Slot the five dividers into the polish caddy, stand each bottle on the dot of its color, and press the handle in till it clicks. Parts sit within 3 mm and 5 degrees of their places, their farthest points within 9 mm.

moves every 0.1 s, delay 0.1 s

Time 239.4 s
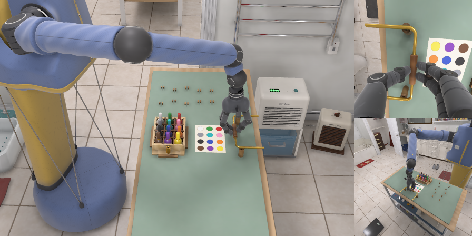C541 R561808590505600500400505503010t500484676i515516677m485516677e465677548

hold
R500499501t500520491i500484494m500484494
R500500500t500507497i500495498m500494498
Rt500499500i500501500m500501500
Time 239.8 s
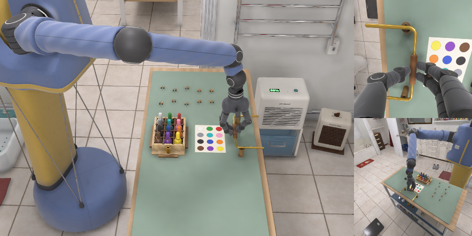C541 R562809590505600500400505504011t500483676i515517677m485517678e465678548

R499499501t500498500i500502500m500502500
Rt500497500i500503500m500503500
Rt500496500i500504500m500504500
Rt500494500i500505500m500505500
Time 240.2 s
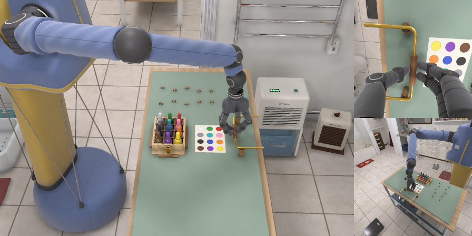C541 R562809590506600500400506504017t500480676i515519678m485519678e465678547

hold
R499499501
R499503501500500502500
R500507501500500503500
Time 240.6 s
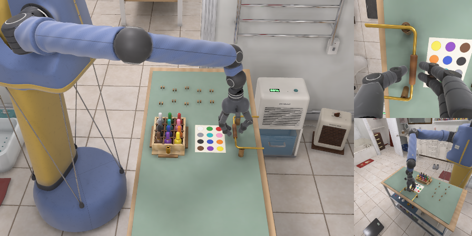C541 R561809590505600500400505504026t500475676i515524678m485524678e465678547

R501509501500500504500
R501507501499500503500
R500503501
hold
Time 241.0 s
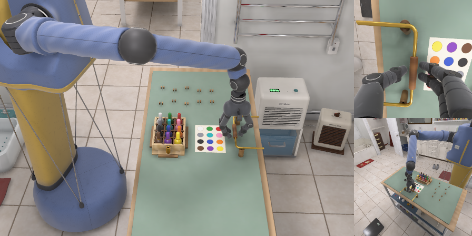C541 R562813590500600500400500504027t500475676i515524678m485524678e468681551

R499498501500500500500
hold
Rt500504500i500496500m500496500
hold
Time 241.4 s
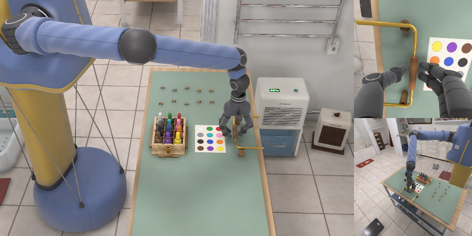C541 R562813590500600500400500504027t500475676i515524678m485524678e469681551

Rm500496500
Rt500504500i500496500m500496500
Rt500500501i500500501m500499500
Rt500508497i500494498m500494498
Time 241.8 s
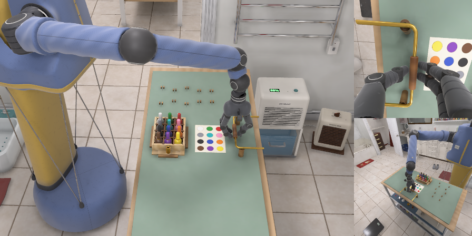C541 R562813590500600500400500504017t500480676i515519678m485519678e469681551

Rt500501500i500499500m500499500
Rt500510496i500492497m500492497
Rt500518493i500486495m500486495
Rt500523489i500482493m500482493
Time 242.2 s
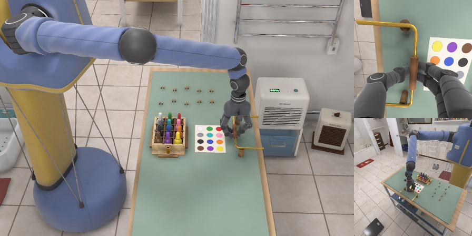C541 R562813590500600500400500504000t500490673i515511675m485511675e469681551

Rt500511495i500491497m500491497
Rt500503500i500496500m500496500
Rt500498502i500500501m500500501
Rt500495503i500503502m500504502
